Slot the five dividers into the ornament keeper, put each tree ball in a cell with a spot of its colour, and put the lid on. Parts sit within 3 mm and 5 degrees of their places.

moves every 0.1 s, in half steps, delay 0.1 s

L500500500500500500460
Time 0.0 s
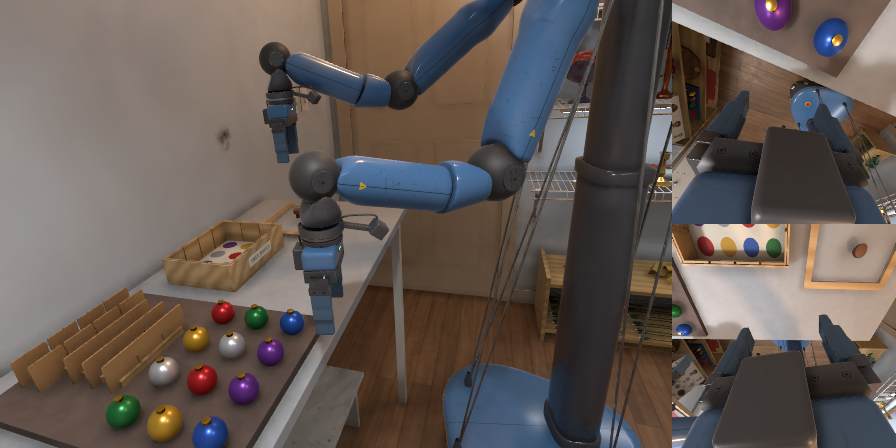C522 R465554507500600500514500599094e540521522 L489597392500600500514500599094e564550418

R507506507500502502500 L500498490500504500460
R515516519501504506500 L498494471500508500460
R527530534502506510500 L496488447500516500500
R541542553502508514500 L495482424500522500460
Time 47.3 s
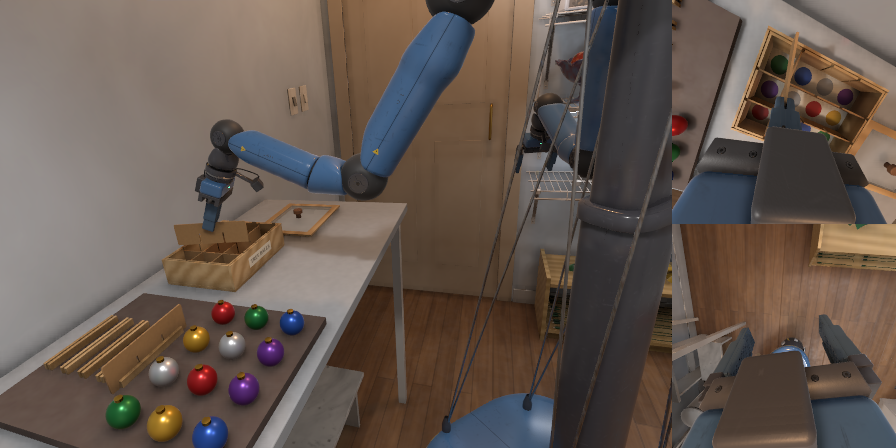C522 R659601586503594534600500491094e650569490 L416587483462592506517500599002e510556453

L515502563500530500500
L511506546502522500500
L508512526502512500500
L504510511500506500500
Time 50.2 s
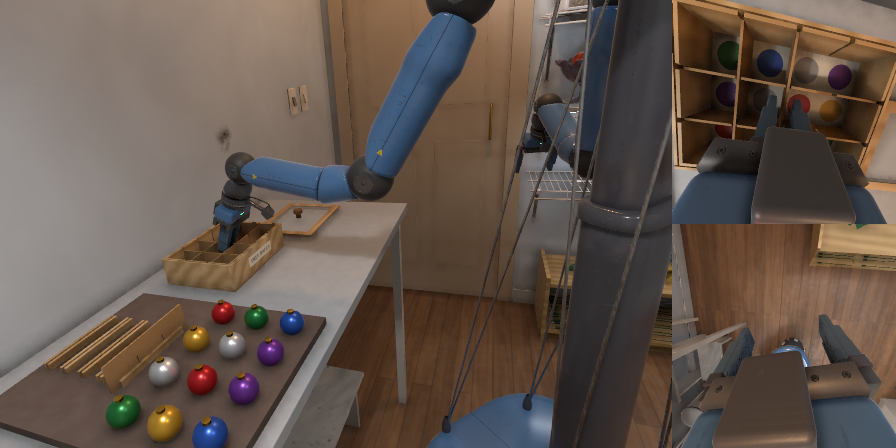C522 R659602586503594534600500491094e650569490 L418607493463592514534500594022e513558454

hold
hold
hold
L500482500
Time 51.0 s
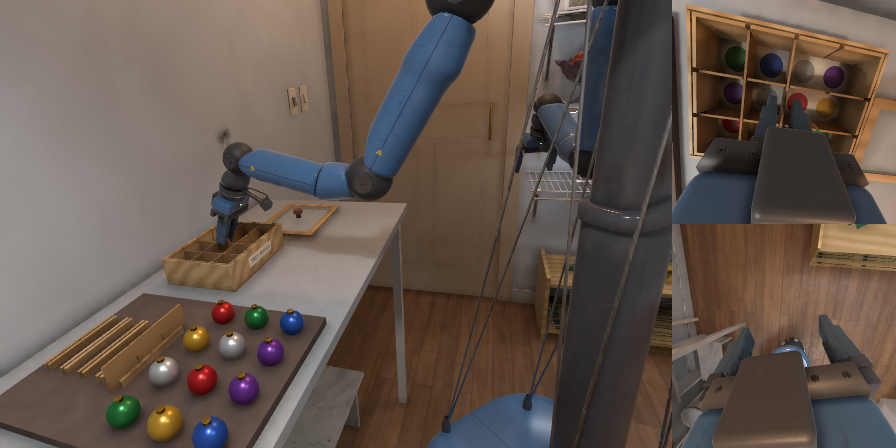C522 R659602587503594534600500491094e650569490 L418597491464592515537500593022e512557453

L492482434495530491500
L491496426495534491500
L491500426495536493500
L491500426495536493500
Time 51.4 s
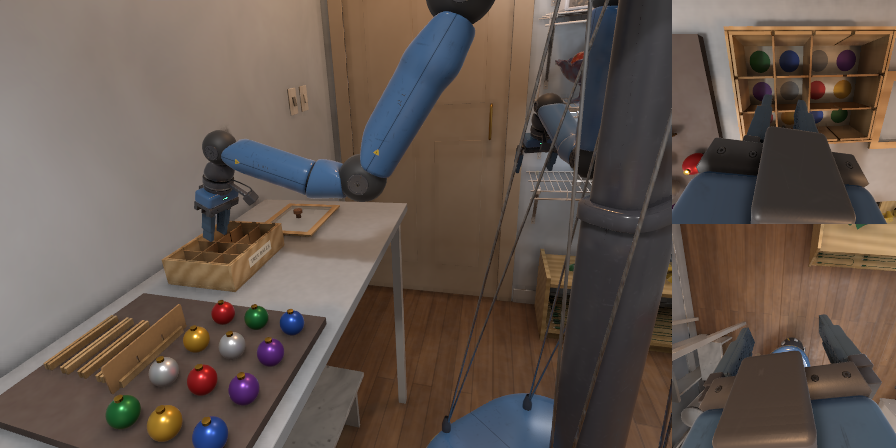C522 R659602586503594534600500491094e650569490 L417593478472594518555500584034e508556449

L491500426493536493500
L491500426493534493500
L493500426493534495500
L491498426493536495500
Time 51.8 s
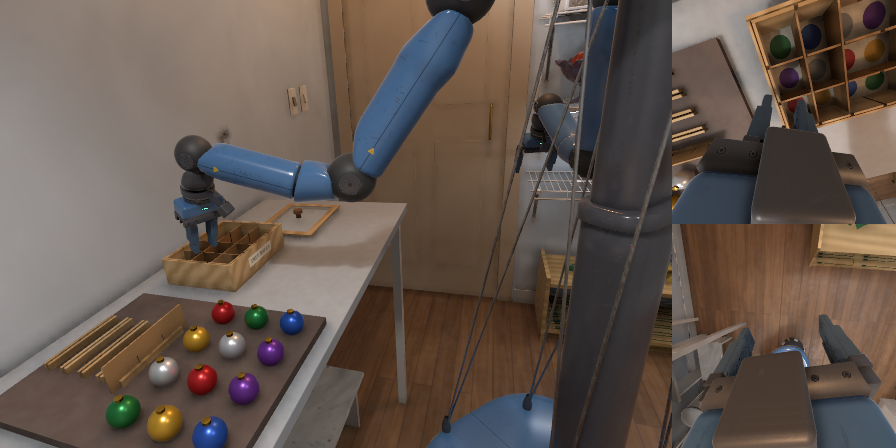C522 R659602586503594534600500491094e650569490 L415593460484597520577500563034e502552441

L491500426491536495500
L491500426490534497500
L491500428490534497500
L491498426490536497500
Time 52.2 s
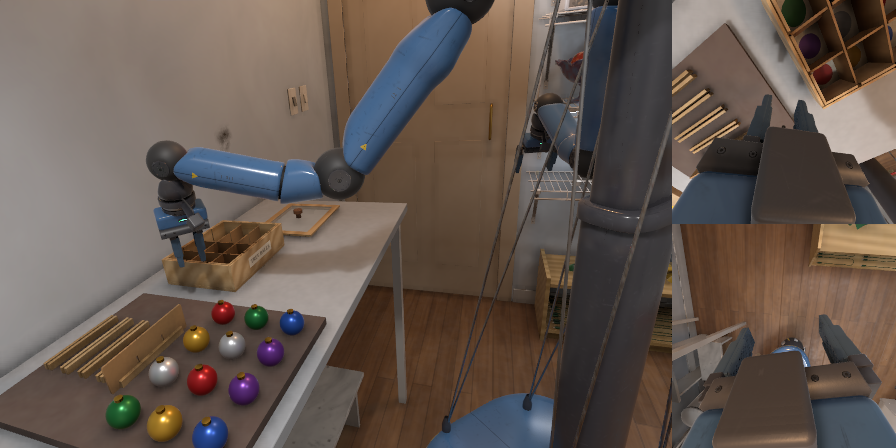C522 R659601586503594534600500491094e650569490 L413593443492598518592500540034e495548435

L491498426490536498500
L491500426490534498500
L491500426490534498500
L491498426492536501500
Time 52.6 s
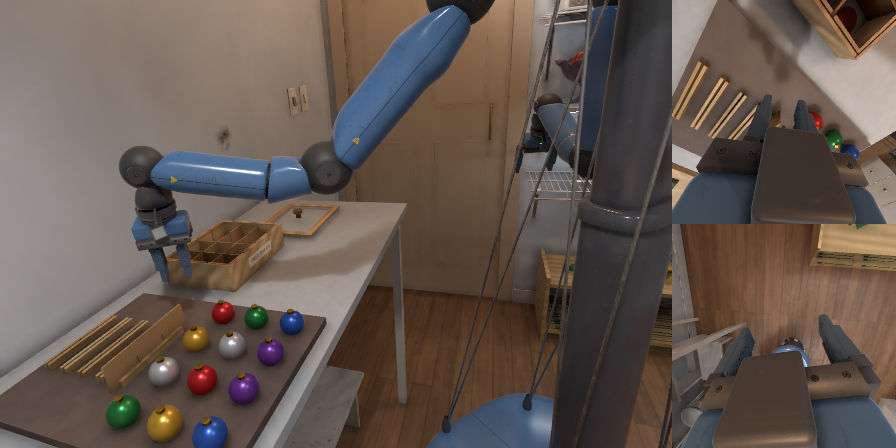C522 R659602586503594534600500491094e650569490 L411593429498599513598500517034e491544430

L491500426492536501500
L491500426490536500500
L491498428490534502500
L492498430491532503500
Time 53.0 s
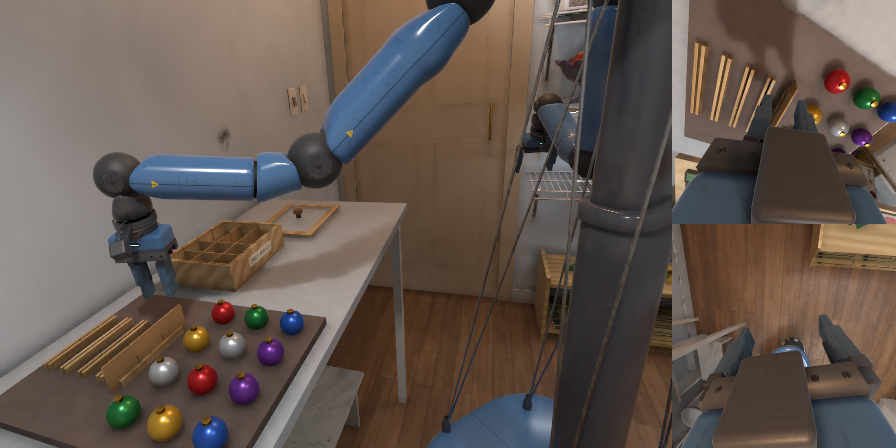C522 R659601586503594534600500491094e650569490 L410593412501600506599500490034e487539424

L494500436491530503500
L495508455494522501500
L496512471496514501500
L498510488
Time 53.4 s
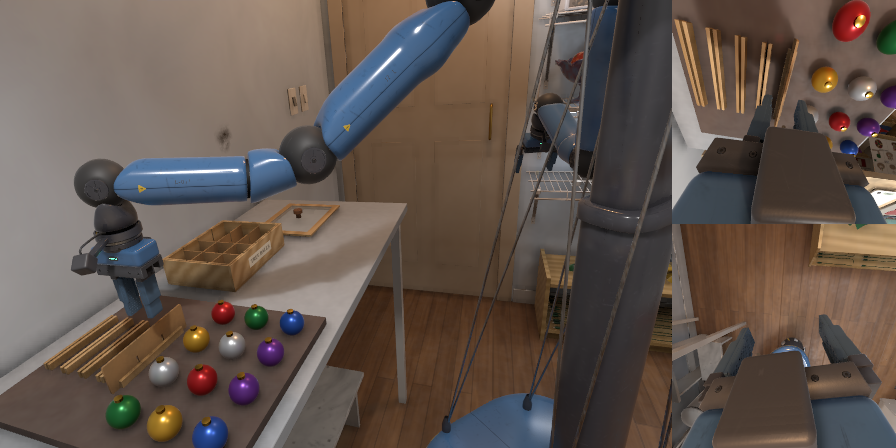C522 R659601586503594534600500491094e650569490 L408594398500600500595500467034e485535418

hold
hold
hold
hold
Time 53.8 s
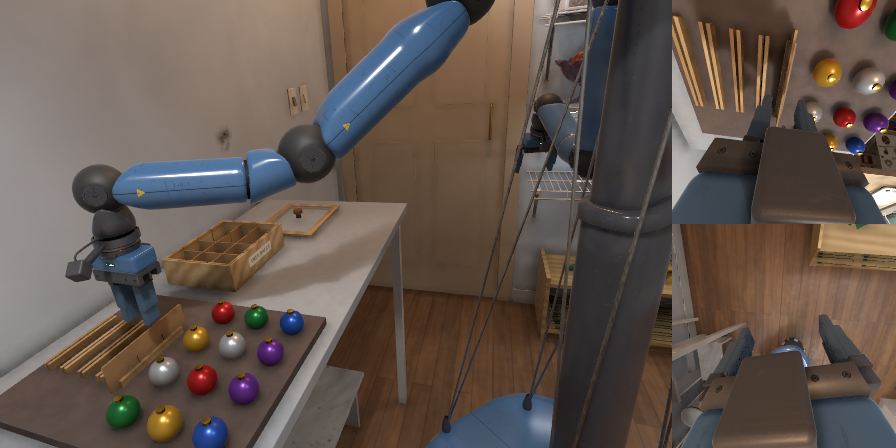C522 R659602586503594534600500491094e650569490 L408595397500600500594500466034e485535418

L498514498
L496530497
L498538498
L498538498
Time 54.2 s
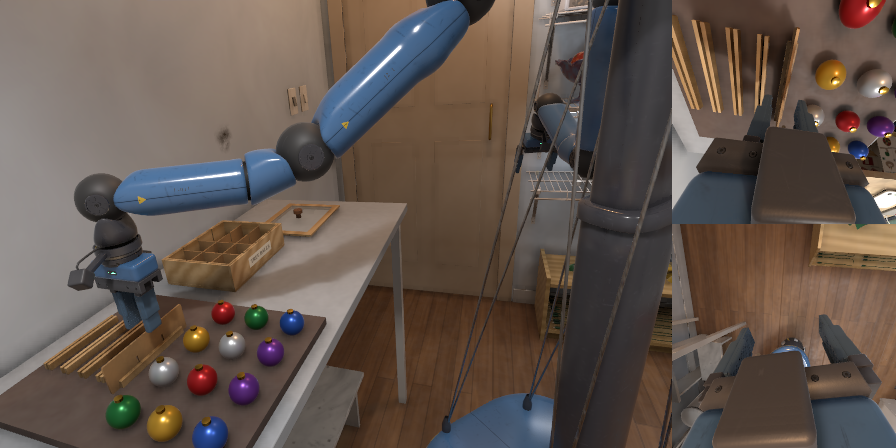C522 R659601586503594534600500491094e650569490 L408601397500600500594500466034e484533418

L500532498
L500522500500500500500
L500510500
hold
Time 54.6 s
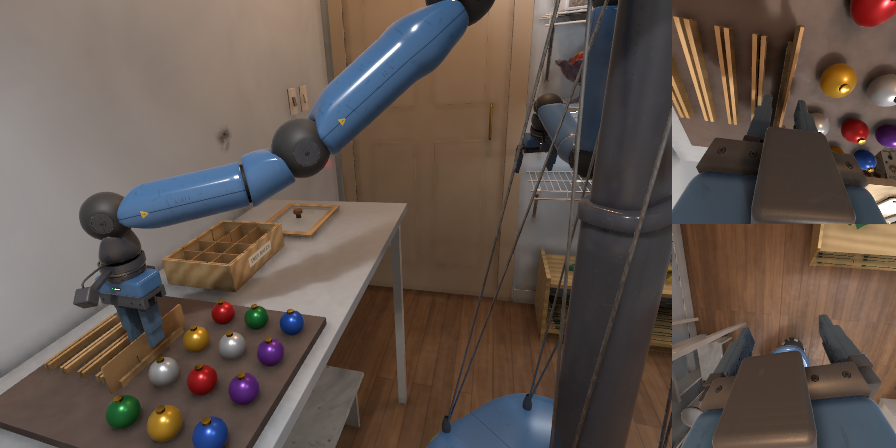C522 R659601586503594534600500491094e650569490 L407606396500600500594500466034e483532418

hold
L500500500500500500466
hold
hold
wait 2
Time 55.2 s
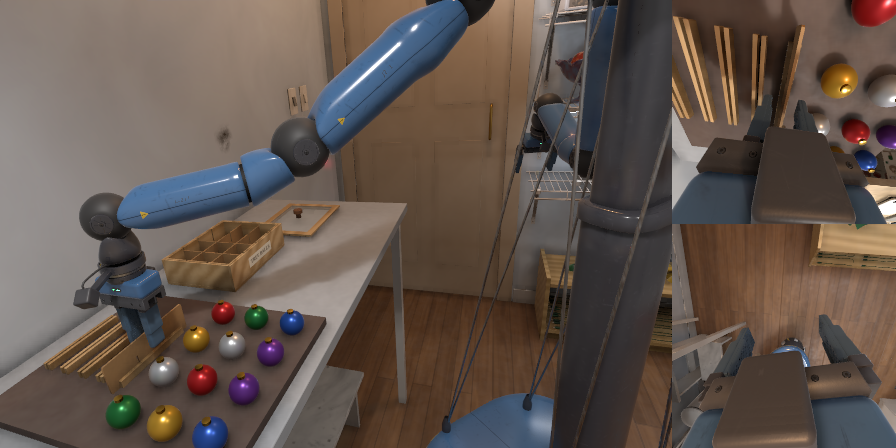C522 R659601586503594534600500491094e650569490 L407606396500600500594500466024e483532418

hold
hold
hold
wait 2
L502480500
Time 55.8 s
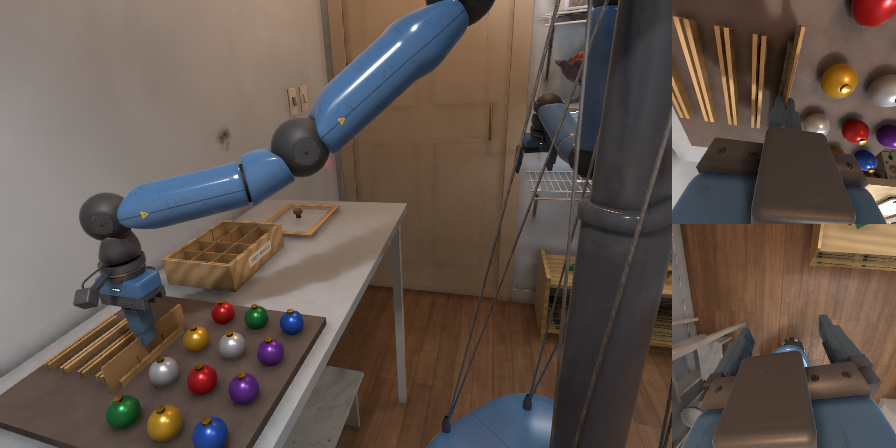C522 R659601586503594534600500491094e650569490 L407606396500600500594500466002e483532418

L502458502
L501436506500498500500
L504422517500492498500
L507434546500480498500
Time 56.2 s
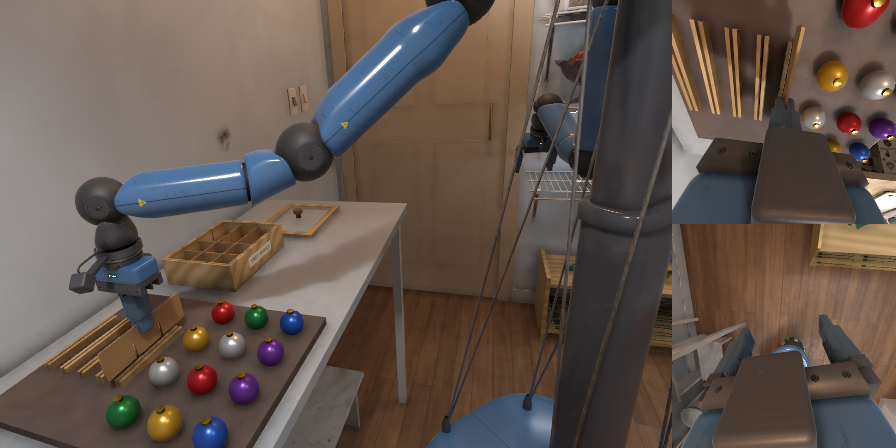C522 R659601586503594534600500491094e650569490 L407595397499600500595500467002e485535419

L513462575500470500500
L515486587500466500500
L515498589500464498500
L515500587500464498500
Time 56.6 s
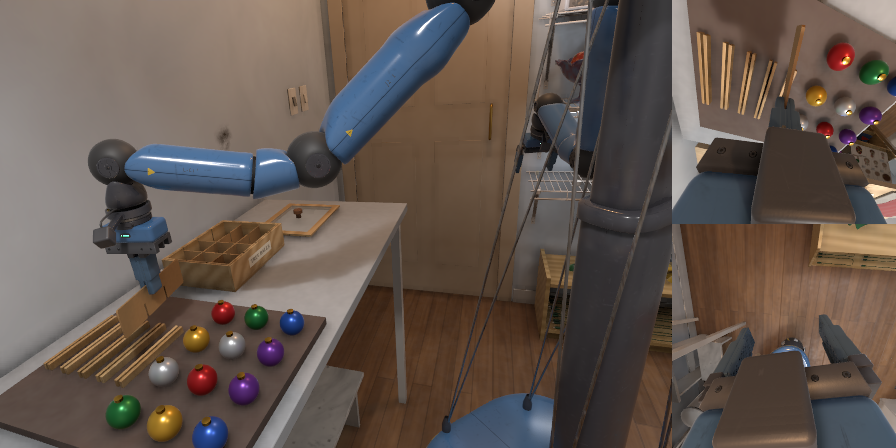C522 R659602586503594534600500491094e650569490 L410588414500600499599500490002e489541428

L515500585500464500500
L517500588502464500500
L515500587502464500500
L515500587500464500500
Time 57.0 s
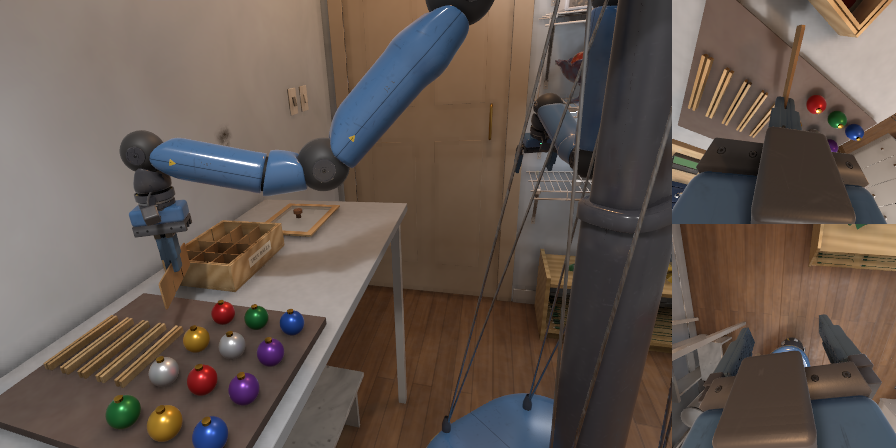C522 R659601586503594534600500491094e650569490 L413588433500600500598500517002e492545437

L515500587500464500500
L515500587500464500500
L515500587500464500500
L515500587502464500500
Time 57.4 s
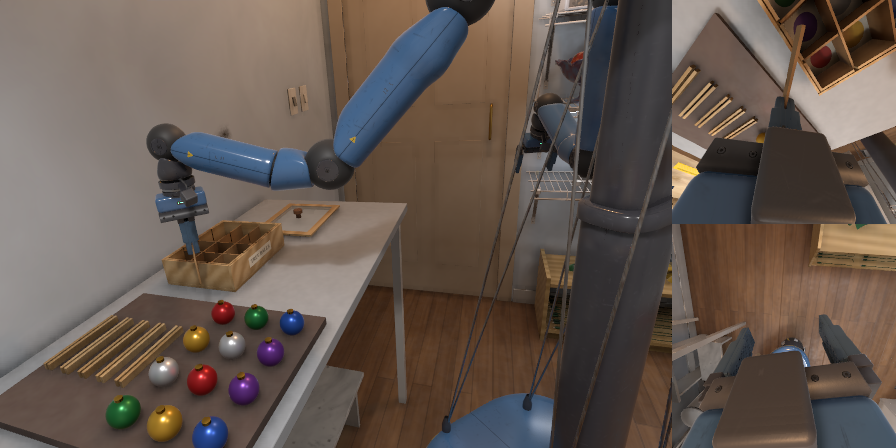C522 R659602586503594534600500491094e650569490 L416588450500600499591501541002e494546443

L515500587502464500500
L515498587500464498500
L515498587500464498500
L515500587500464500500
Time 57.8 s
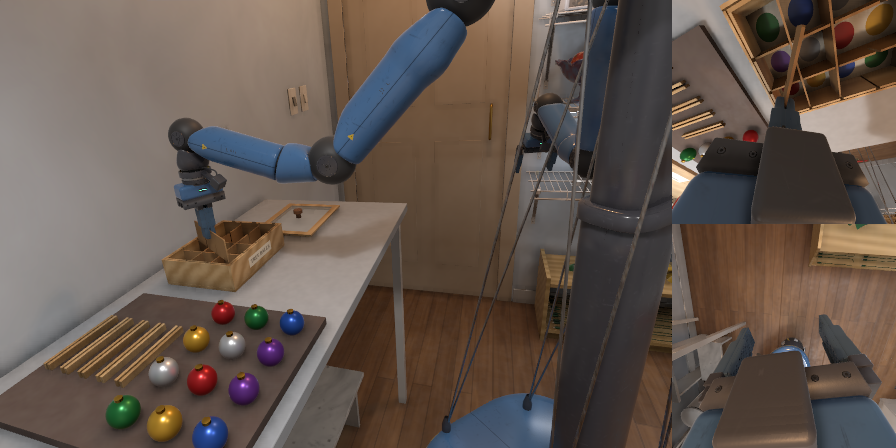C522 R659601586503594534600500491094e650569490 L419588470500600499577500564002e495545452

L515500587500464500500
L513498587502464500500
L515498587502464500500
L516498583500466500500
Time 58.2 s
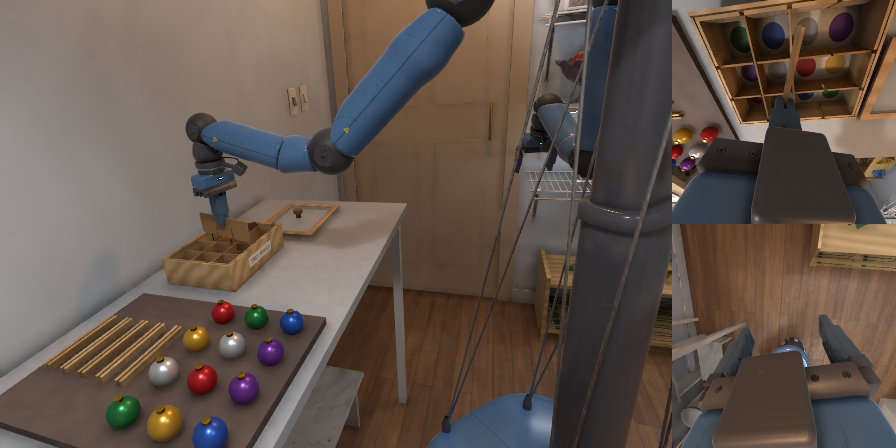C522 R659602587503594534600500491094e650569490 L422588489501600499556500583002e494543461

L513500575500470500500
L508508554502478500500
L505512531502486500500
L502508512
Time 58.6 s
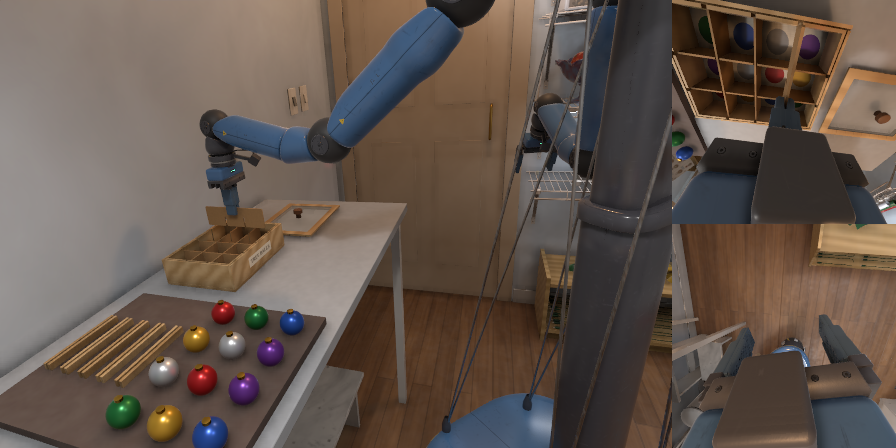C522 R659602587503594534600500491094e650569490 L424589506501600499537500593002e494539469

hold
hold
hold
L500508498500500502500
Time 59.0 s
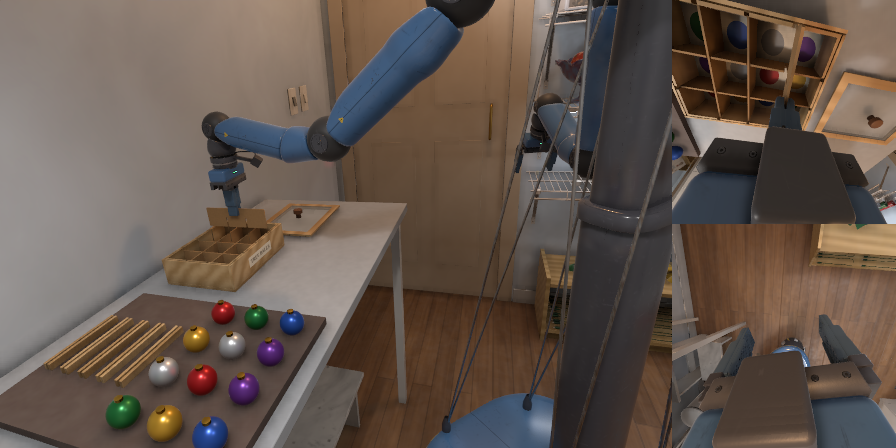C522 R659601586503594534600500491094e650569490 L424590507501600500534500594002e494538469

L499516496
L499518496
L498516498
L500516498
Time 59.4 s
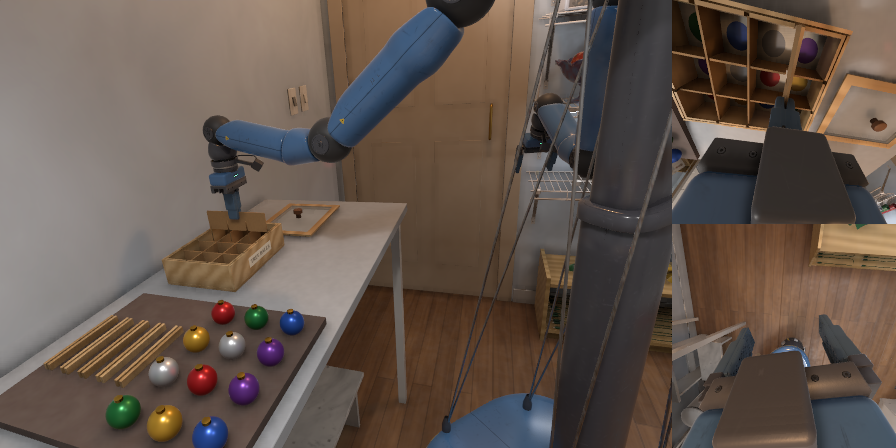C522 R659602587503594534600500491094e650569490 L424593507500600500534500594002e494539469

L500512500
L502508500
hold
hold
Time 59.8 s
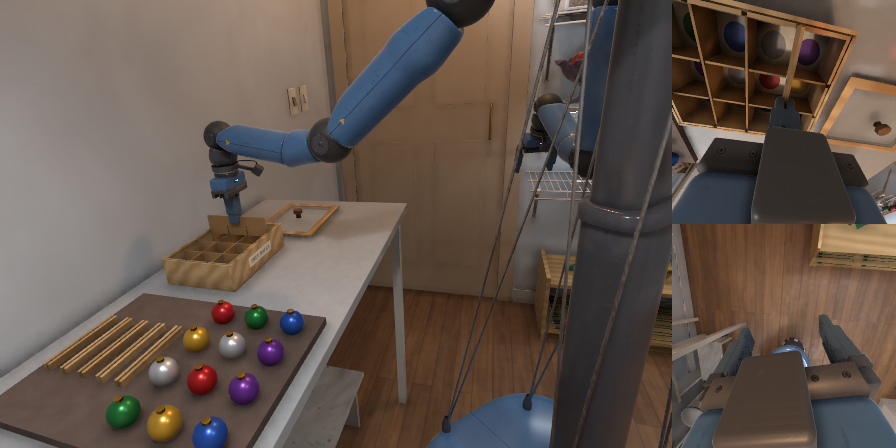C522 R659602586503594534600500491094e650569490 L424596507500600500534500594002e495539469

hold
L500510500
L500524500
L500534500
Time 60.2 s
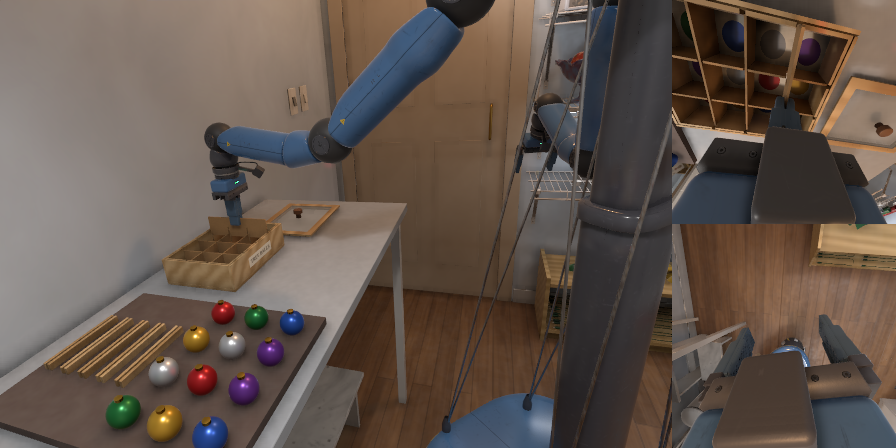C522 R659602586503594534600500491094e650569490 L424597507500600500534500594002e495539469

L500538500
L500534500500500502500
L500528500
L500522498
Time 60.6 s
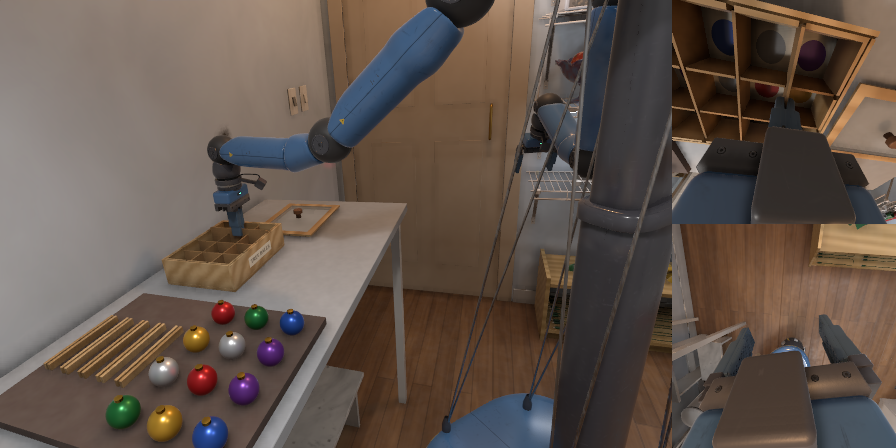C522 R659602586503594534600500491094e650569490 L424606507499600499534501594002e494539469

L500514498500500500520
L500508500
hold
L500500500
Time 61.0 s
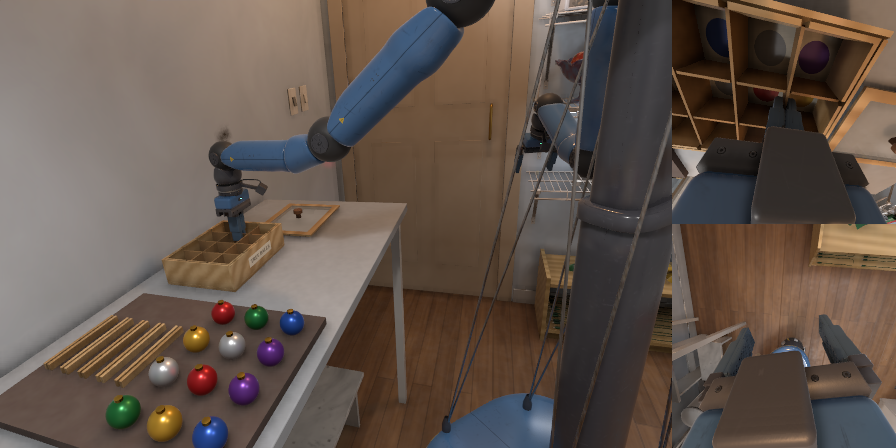C522 R659601586503594534600500491094e650569490 L424608507500600499534501594013e494539469

hold
hold
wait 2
L500482500
L500460498
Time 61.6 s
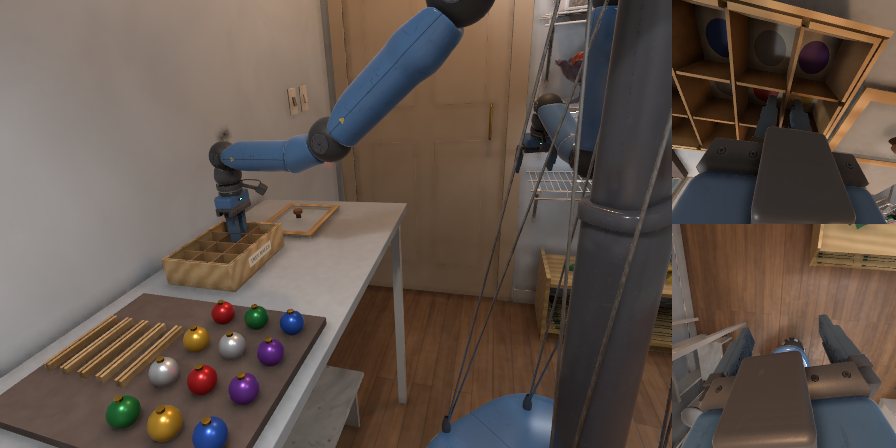C522 R659602586503594534600500491094e650569490 L424608506500600499534501594022e494539469

L498438486500498500500
L499428469500494500504
L495448439502490502500
L492478408502486502500
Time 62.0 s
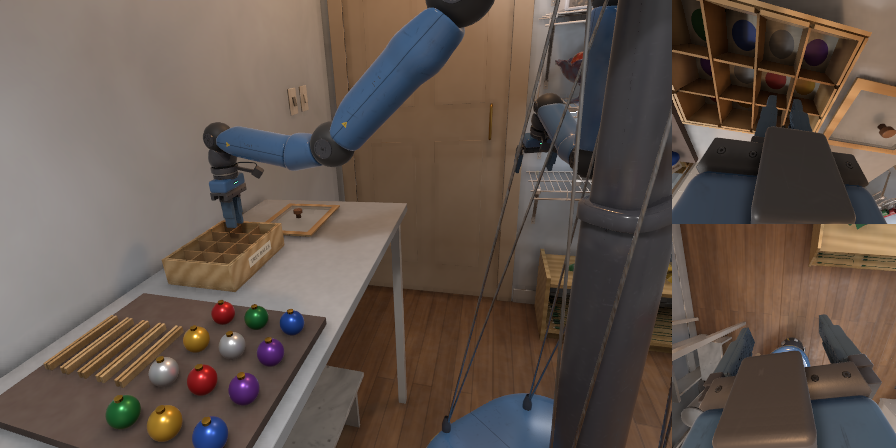C522 R659602587503594534600500491094e650569490 L424594502499600500531501595022e495541467

L492496394500482502500
L490502393499482504500
L490504395501482504500
L490502395501482504500
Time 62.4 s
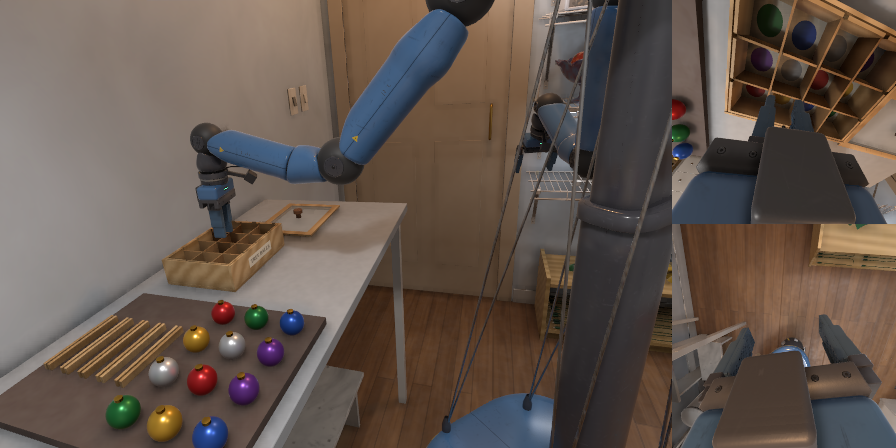C522 R659601586503594534600500491094e650569490 L422593479496600500519500598026e499548456

L492500396499484504500
L492500396500484502500
L492502396500482502500
L490502395499482504500
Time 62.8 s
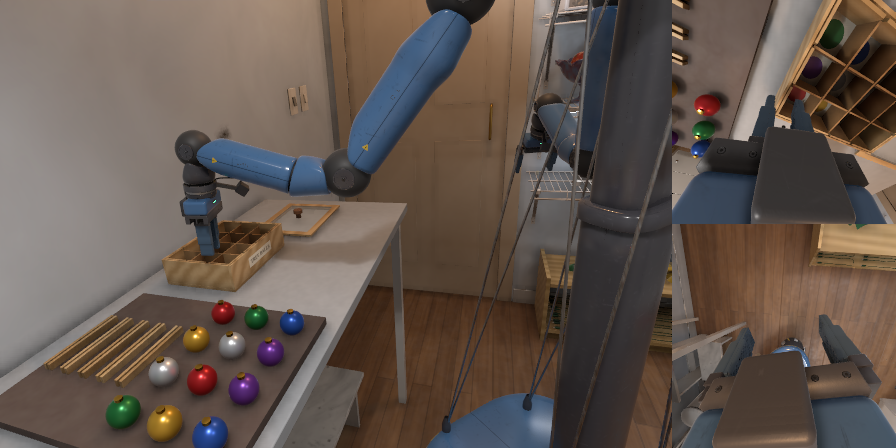C522 R659602587503594534600500491094e650569490 L420594456493600501505500600026e501552446

L490502393499482504500
L492500396499482504500
L492500396499482504500
L490502395497484504500
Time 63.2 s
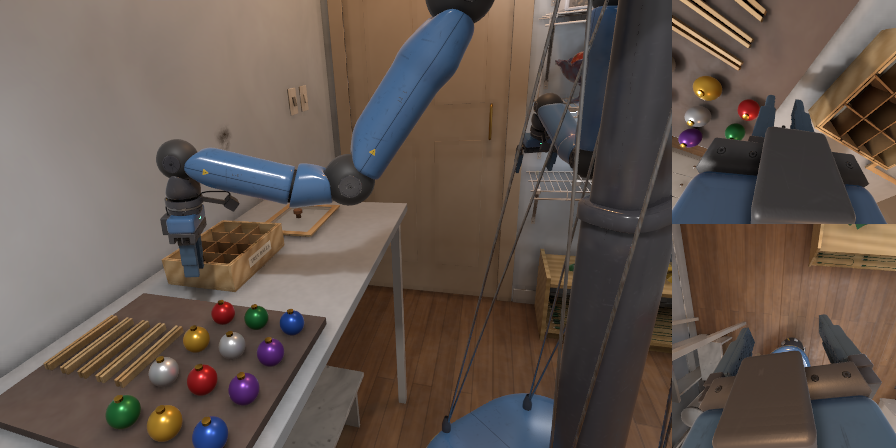C522 R659601586503594534600500491094e650569490 L418594429490600499490500599026e502553434

L490502395497484504500
L490500395499482504500
L492500396499482504500
L492500396497482506500
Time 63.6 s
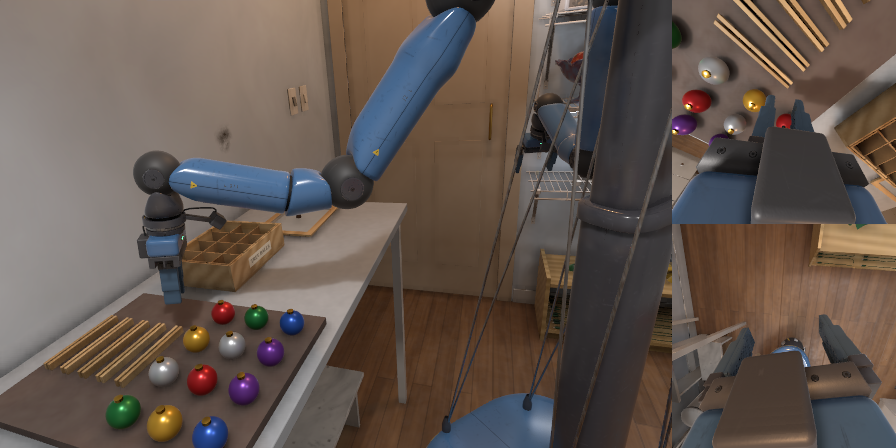C522 R659602586503594534600500491094e650569490 L416594406488599497477500597026e500550425

L492500396497482504500
L489500397499482504500
L489500397499484504500
L491500398497484504500
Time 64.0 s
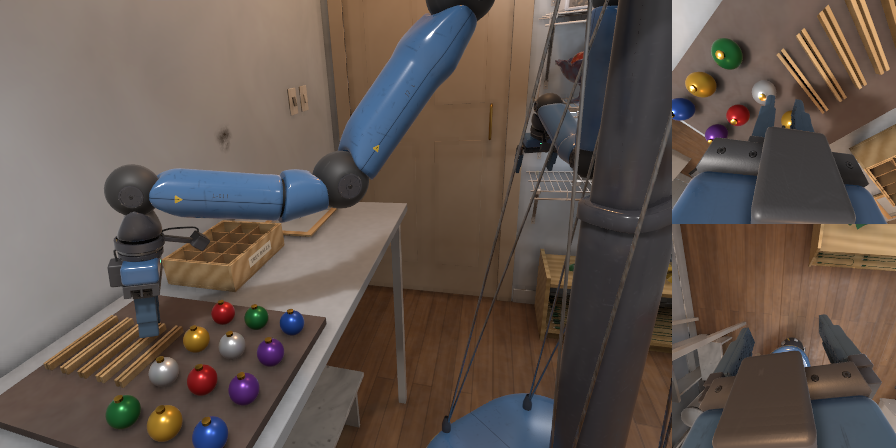C522 R659602586503594534600500491094e650569490 L415595386486599495465500594026e498547418

L491500401497482504500
L494502410497484504500
L496506437497490504500
L497512465498494502500
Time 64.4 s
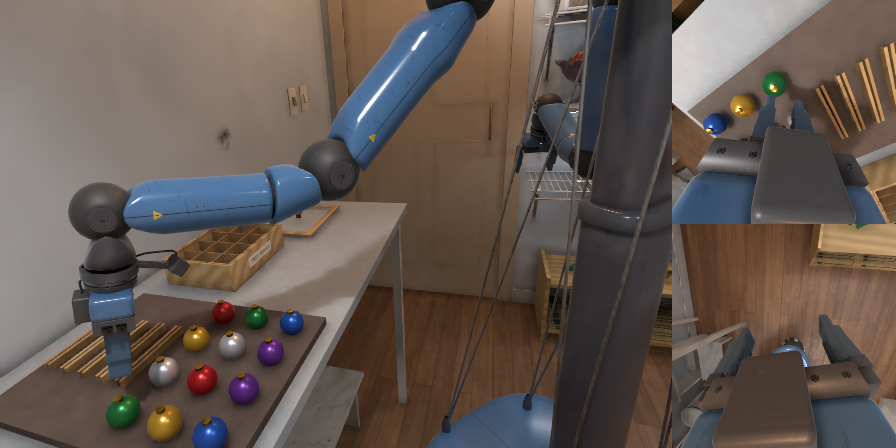C522 R659601586503594534600500491094e650569490 L413596364484598492454500589026e494538406

L498508486
hold
L500500500
hold
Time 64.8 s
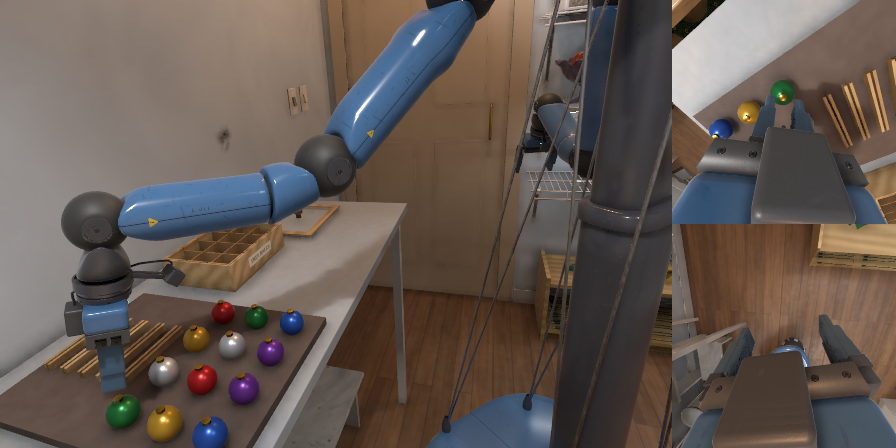C522 R659602586503594534600500491094e650569490 L413597362484598491453500588026e493537405

L500502500
L500510500
L498522498500500502500
L498530498
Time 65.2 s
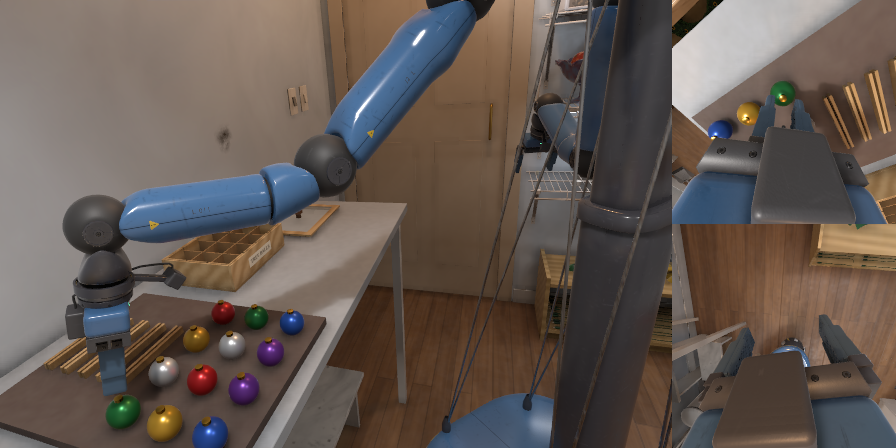C522 R659601586503594534600500491094e650569490 L413599361483598491453500588026e493537405

L498530498
L498524500
L500516500
hold
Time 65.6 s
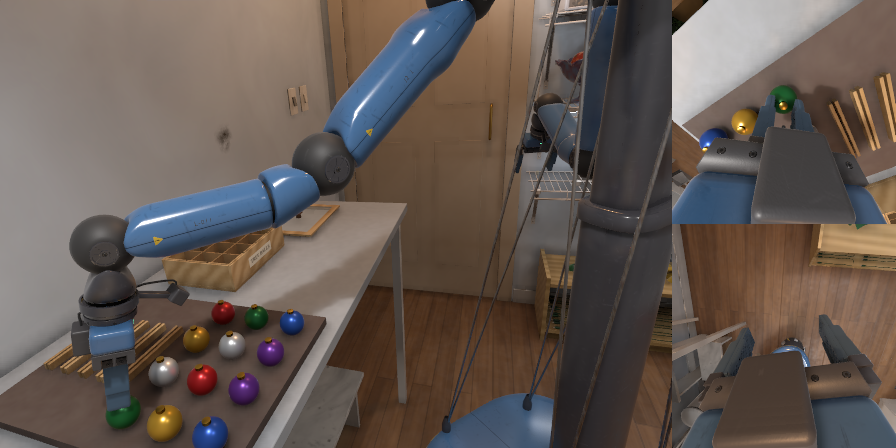C522 R659601586503594534600500491094e650569490 L413605361483598491453500588026e492536404

hold
L500498500500500500483
L500500500
hold
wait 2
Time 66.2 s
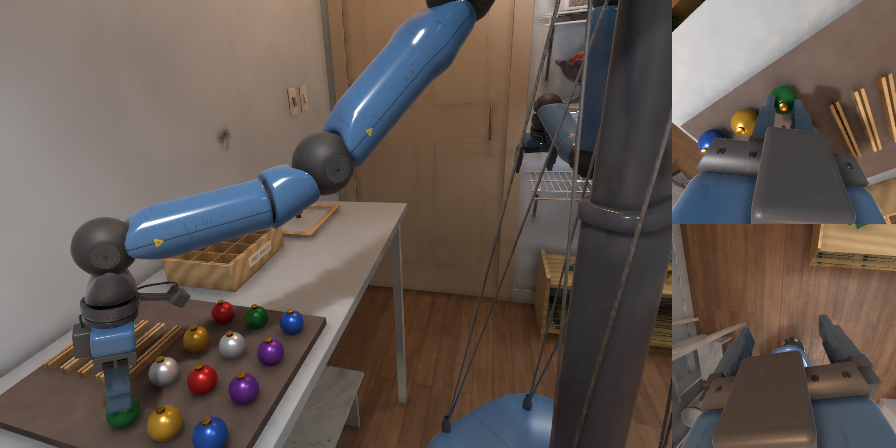C522 R659601586503594534600500491094e650569490 L413605361483598491453500588022e492536404

hold
hold
hold
L500486500
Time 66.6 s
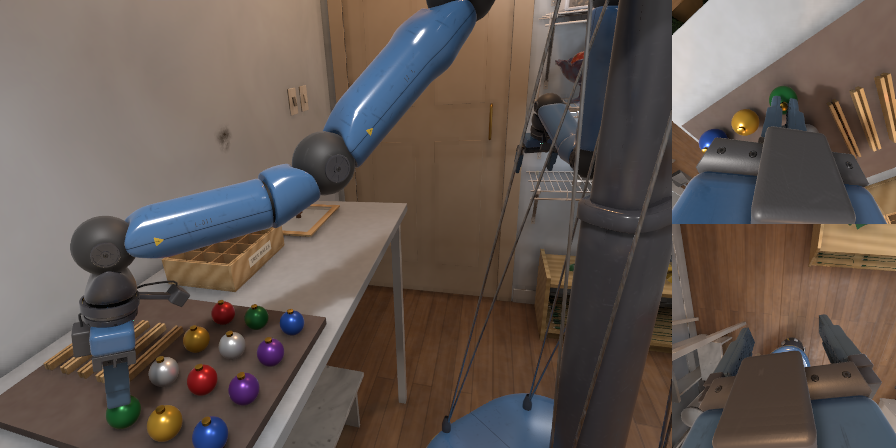C522 R659602586503594534600500491094e650569490 L413605361483598491453500588011e492536404

L502464502
L501436504
L504420515500502500500
L509430544500510500500
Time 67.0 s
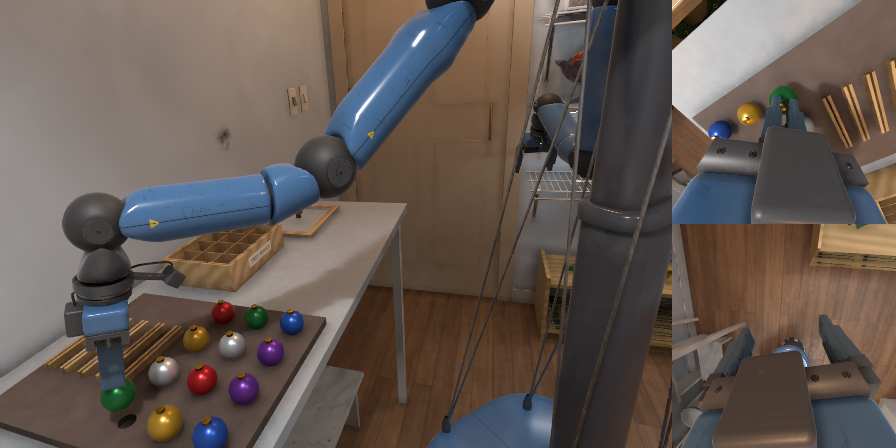C522 R659601586503594534600500491094e650569490 L413592363483598491453500588011e494538405

L517454575500516500500
L520478594500520500500
L519494602500522498500
L520502604502522498500
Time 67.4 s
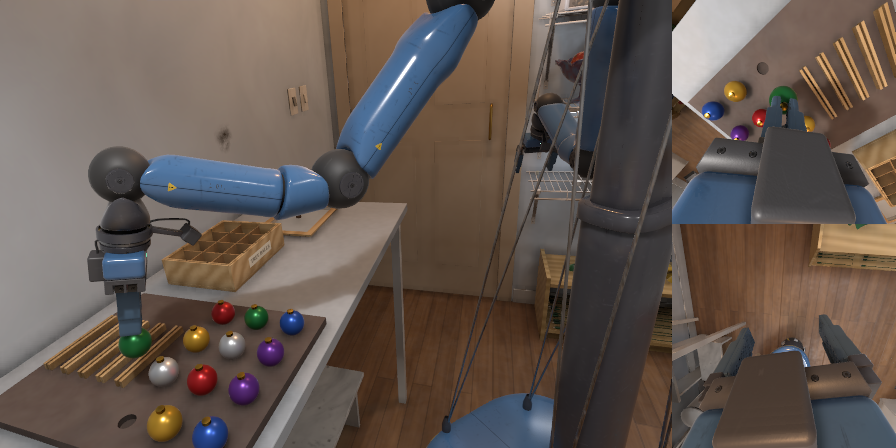C522 R659602586503594534600500491094e650569490 L417586382482598493466501594011e499547415

L521502602502520500500
L521502600500520500500
L523500601500522498500
L521500602500522498500
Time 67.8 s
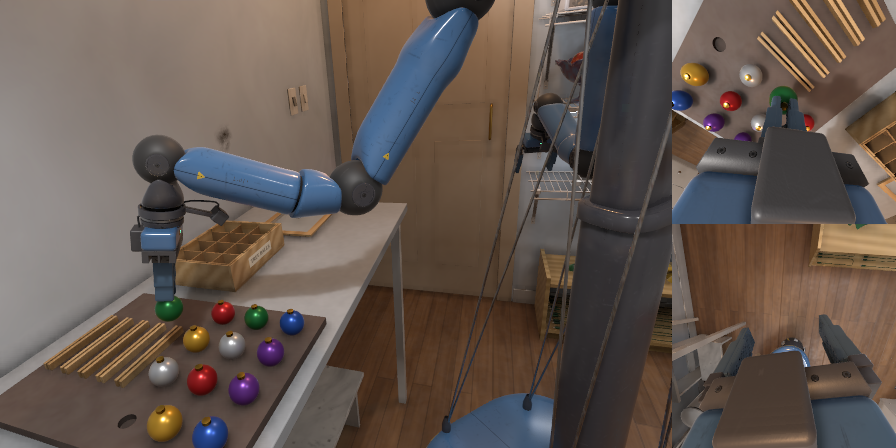C522 R659601586503594534600500491094e650569490 L421586404481598496482500598011e506554425

L521500602500522500500
L521500600502520500500
L521500600502520498500
L521500600500522498500
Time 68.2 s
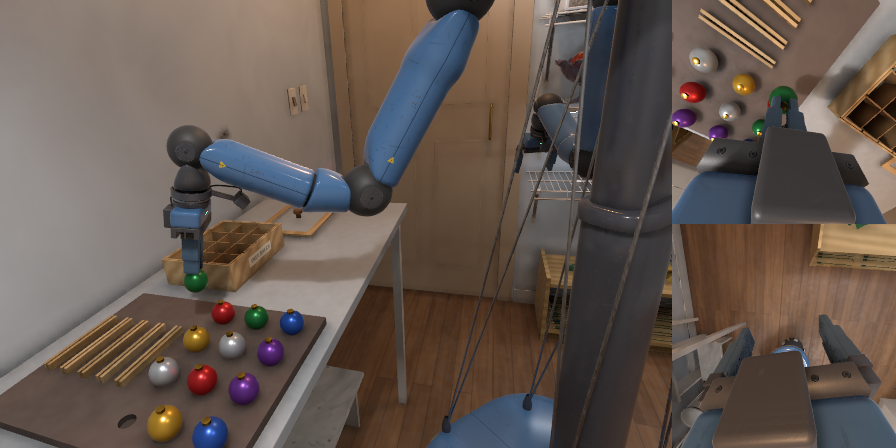C522 R659602587503594534600500491094e650569490 L425586424480598499496500600011e510557432

L521500600500522500500
L521500602502520500500
L521500600502520500500
L521500600500522500500
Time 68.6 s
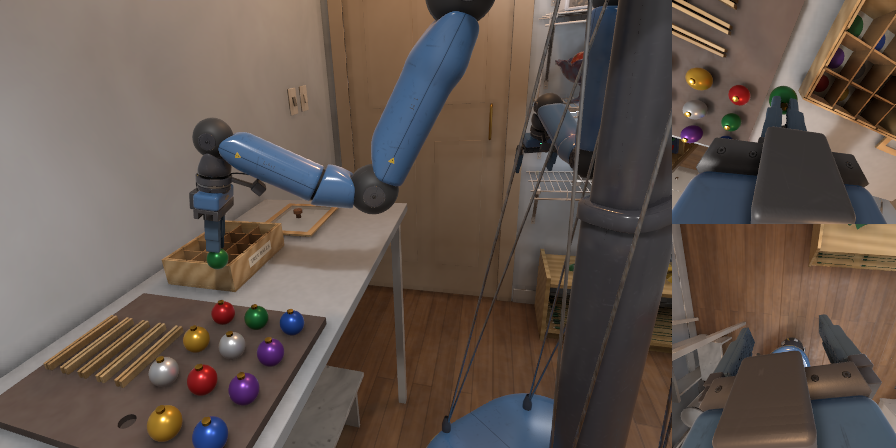C522 R659602586503594534600500491094e650569490 L430586450481598502514500599011e514560441

L521498600500522500500
L521498600500520498500
L521500600502520498500
L521500600502522500500
